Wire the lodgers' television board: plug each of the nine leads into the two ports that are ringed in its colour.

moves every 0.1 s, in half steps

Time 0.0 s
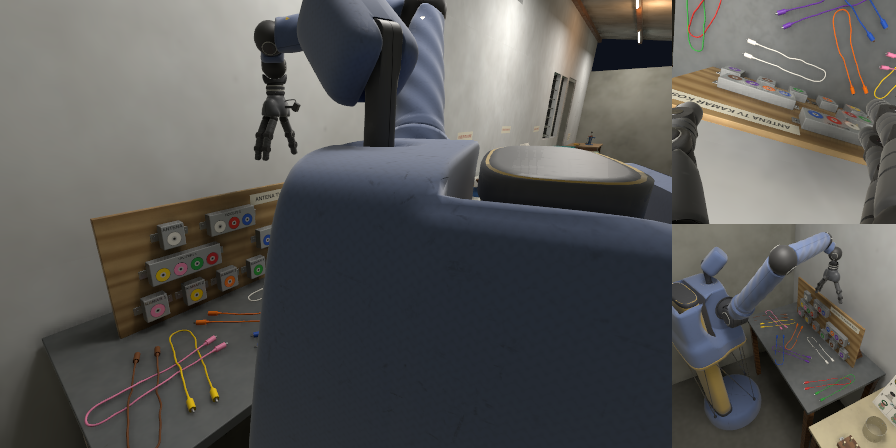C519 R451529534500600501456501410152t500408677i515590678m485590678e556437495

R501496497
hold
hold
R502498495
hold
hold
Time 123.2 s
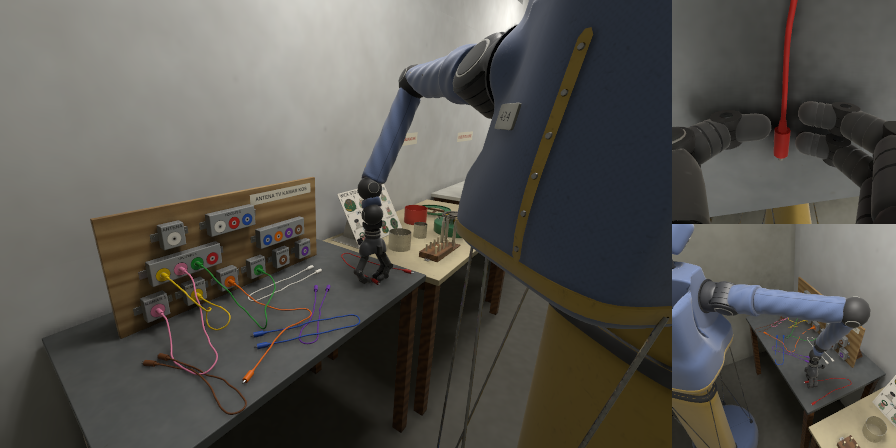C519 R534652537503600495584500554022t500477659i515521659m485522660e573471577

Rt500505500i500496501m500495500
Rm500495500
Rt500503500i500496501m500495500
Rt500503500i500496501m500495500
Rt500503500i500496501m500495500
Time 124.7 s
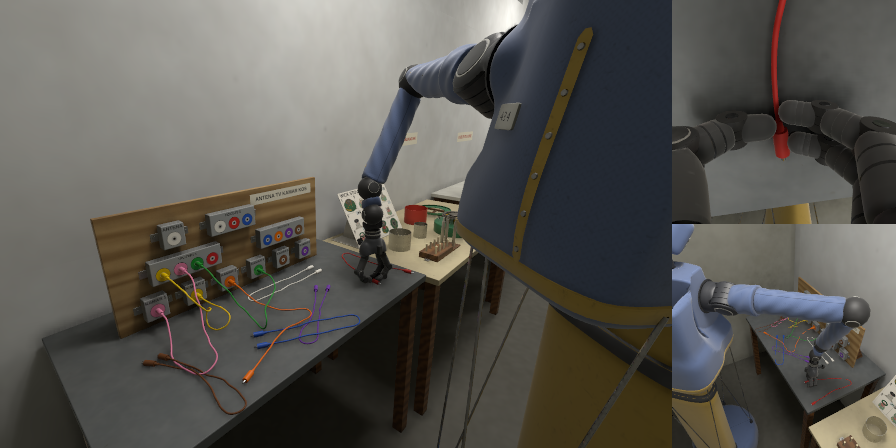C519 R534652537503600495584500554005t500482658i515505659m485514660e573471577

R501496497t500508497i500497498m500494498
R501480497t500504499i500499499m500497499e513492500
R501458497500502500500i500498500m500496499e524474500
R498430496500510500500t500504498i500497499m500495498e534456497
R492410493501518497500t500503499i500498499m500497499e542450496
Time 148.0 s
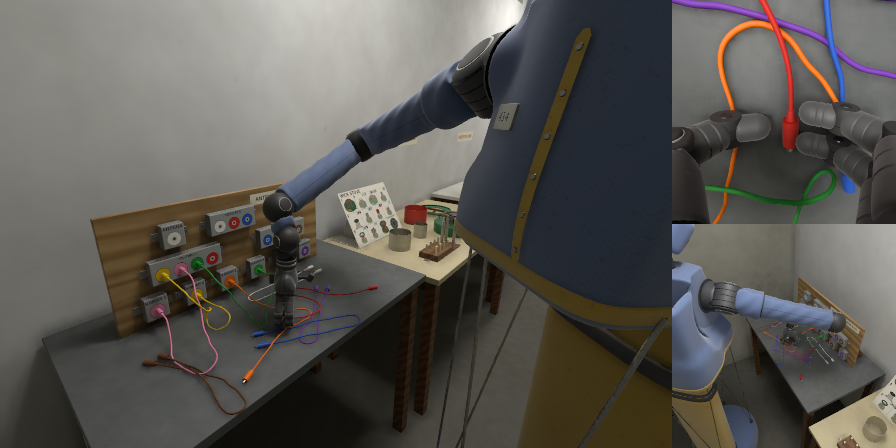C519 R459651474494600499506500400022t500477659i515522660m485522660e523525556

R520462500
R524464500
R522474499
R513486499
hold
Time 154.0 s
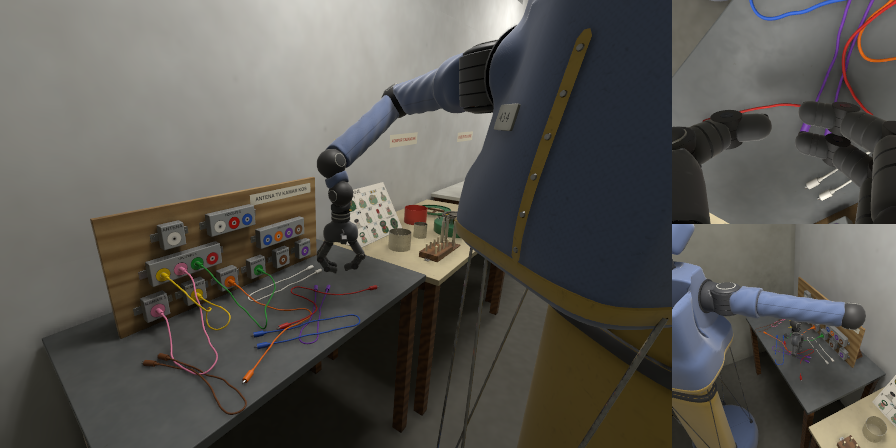C519 R503623502500600506400500494021t500477659i515522660m485521660e560487575

R563500541502570499500
R563504541502568499500e587494508
R563510541500566500500
R560524538500564500500
R556544536502560499500
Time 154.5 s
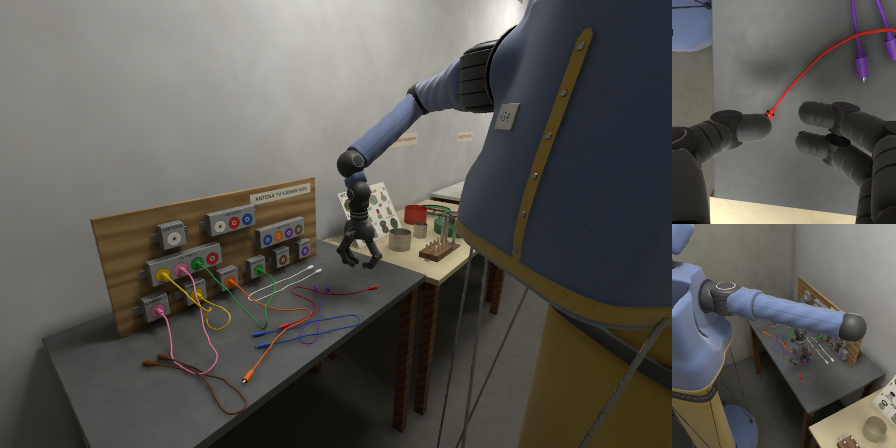C519 R520625513503600505417500555021t500477659i515522660m485521660e582485577

R538558524502552499500e518504501
R518564511500540500500e498516501
R506558504500526500500
R504548500500512500500
R503530497
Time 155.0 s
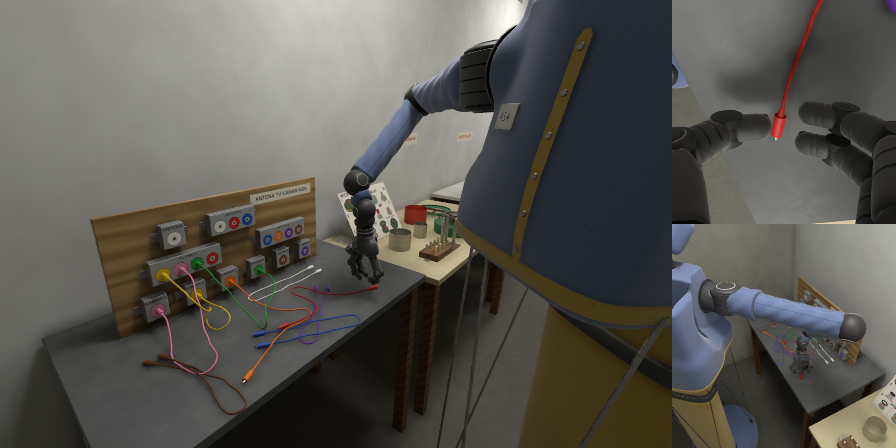C519 R527643518506600503443500582021t500477659i515522660m485521660e578487577

R501510497
hold
hold
hold
R501498497
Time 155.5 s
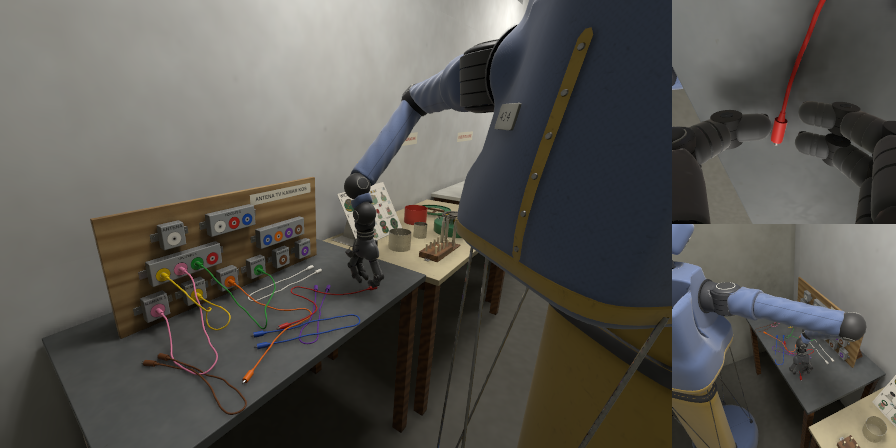C519 R527644518505600503443500582021t500477659i515522660m485521660e576487577

R498498496
hold
hold
hold
R509510500500498500500e489494501
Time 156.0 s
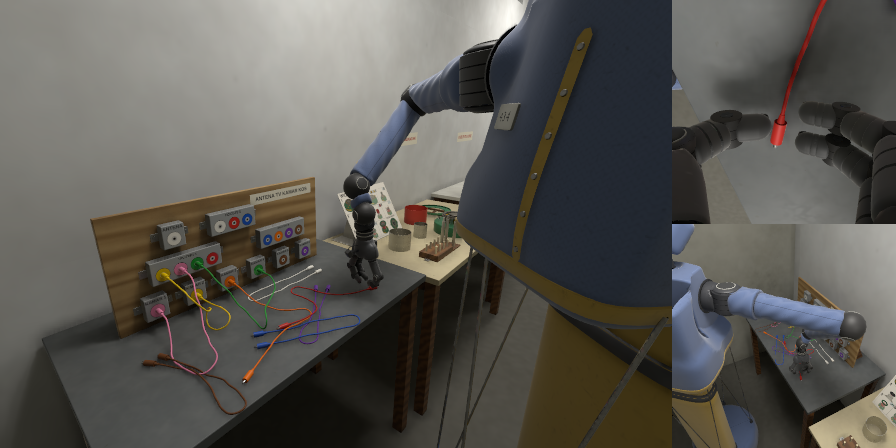C519 R526644518505600503443500582021t500477659i515522660m485521660e576487577

R512522503500496500500e478492499
R512528503e474494501
R508526503501498502500e475498498
R507522501
R506514499
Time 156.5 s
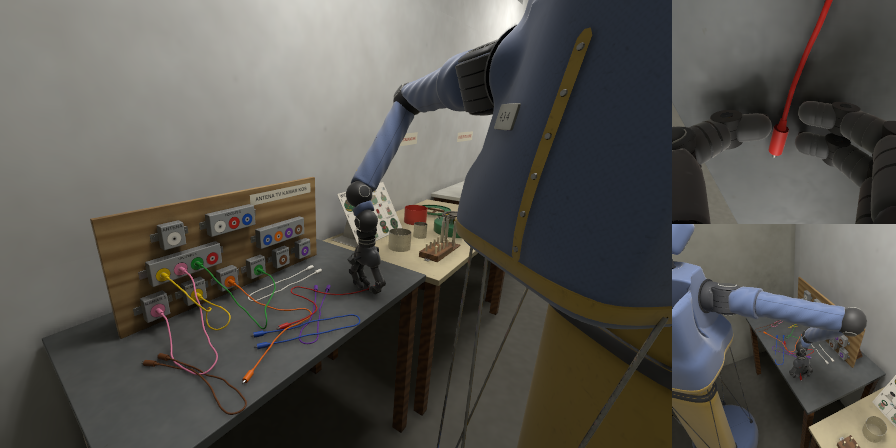C519 R528651519505600504441500581021t500477659i515522660m485521660e569486577

R504504498
R504500498
hold
hold
Rt500504500i500496501m500495500
hold
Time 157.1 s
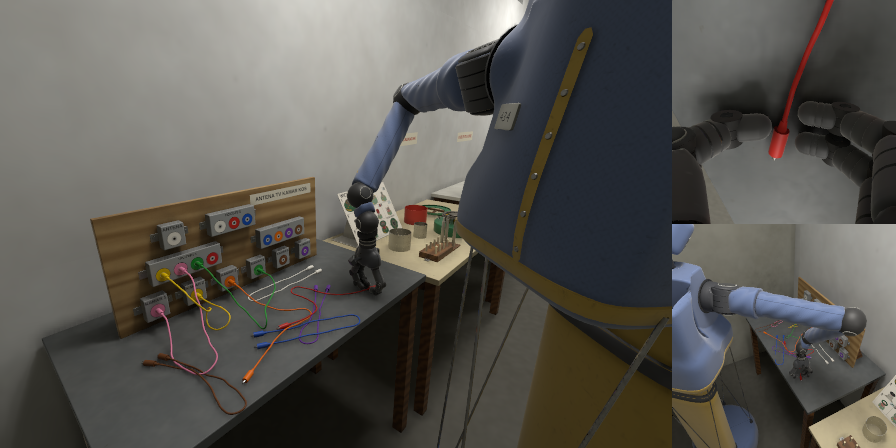C519 R528652519505600504441500581021t500478659i515521659m485521660e569486576

Rt500504500i500496501m500495500
Rt500503500i500496501m500495500
Rt500503500i500496501m500495500
Rt500503500i500496501m500495500
Rt500501500i500496501m500495500
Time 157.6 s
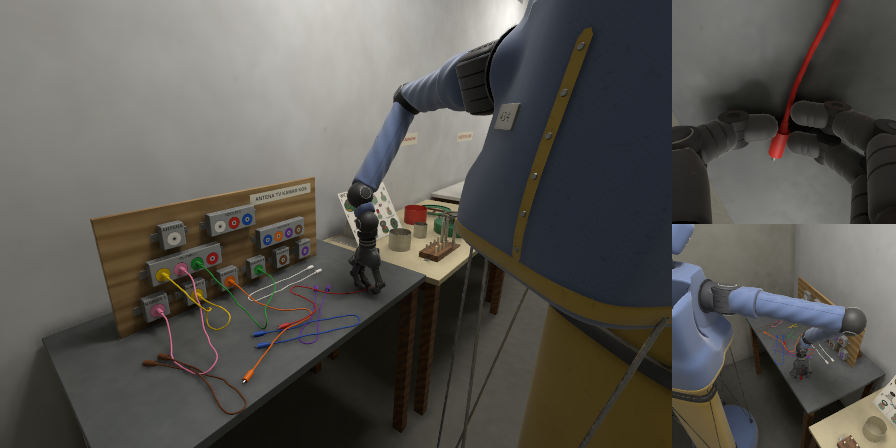C519 R528652519505600504441500581008t500483659i515515659m485514660e569486577

Rt500499500i500496501m500500499
Ri500495500
Ri500495500m500501499
Ri500495500
Ri500496500
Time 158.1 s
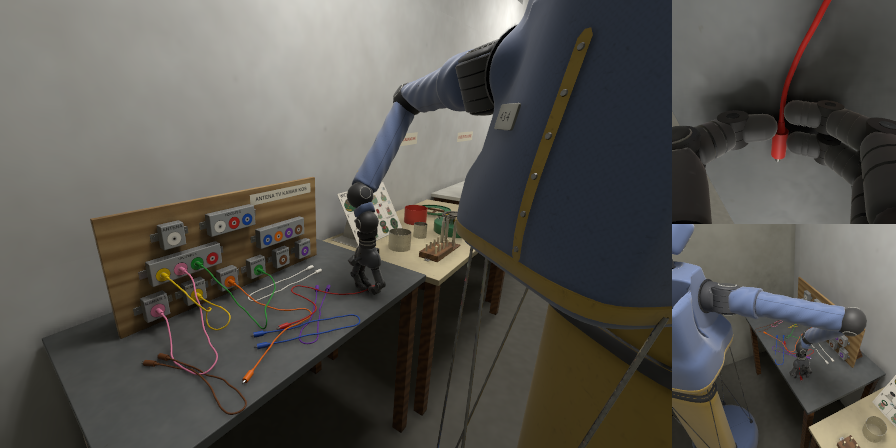C519 R528652519505600504441500581006t500482659i515509659m485513660e569486577

Ri500496500
Ri500496501
Ri500496501
Rt500504498i500499499m500498499
R503490497t500505498i500499499m500497499
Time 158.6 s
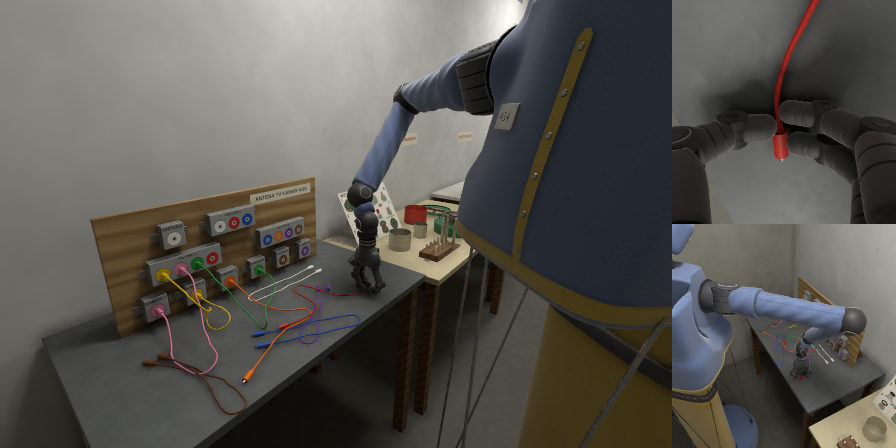C519 R528652519505600504441500581004t500482659i515505660m485513660e569486576

R503472497
R499444498500496500500
R496416495500488500500t500504499i500498499m500497499
R481404491503480501500m500496499
R457406487504472500500t500505498i500497499
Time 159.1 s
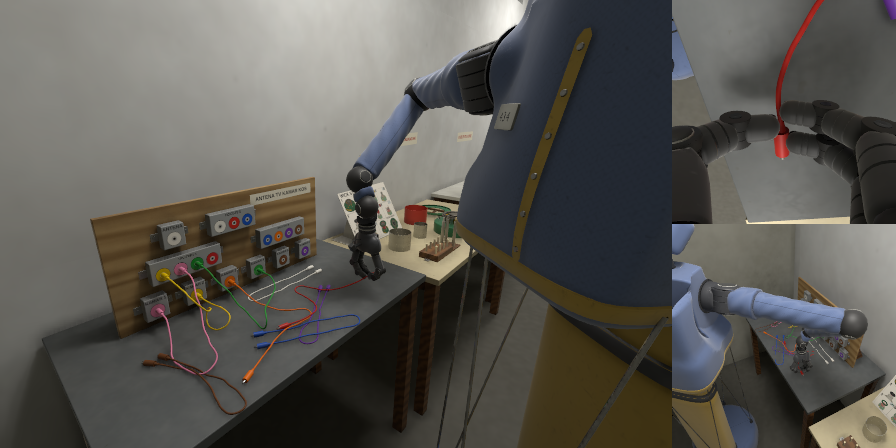C519 R527639518504600504437500577002t500485658i515506660m485513660e580481577

R434418482504464500500i500496498m500495498
R418434476504460500500t500506497
R413450470505458502500i500495498m500494498
R409462465503458503500t500507496i500495497m500494497
R409468465503456503500m500493497
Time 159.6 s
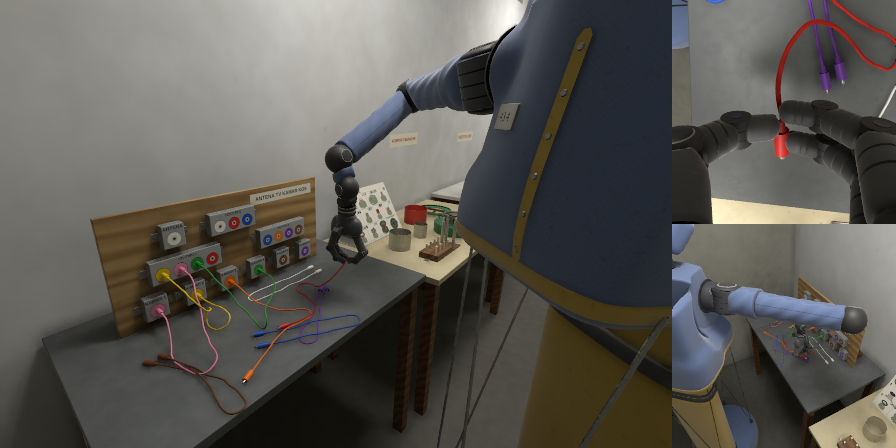C519 R505620512500600508412496548001t500485659i515505660m485513660e568484577

R411472464504454505500t500508496i500494497
R414474463504452505500m500492497
R414476463504452505500t500509495m500492496
R413478463503452505500t500510495i500493496m500491496
R414478463501452506500t500510494e445502486
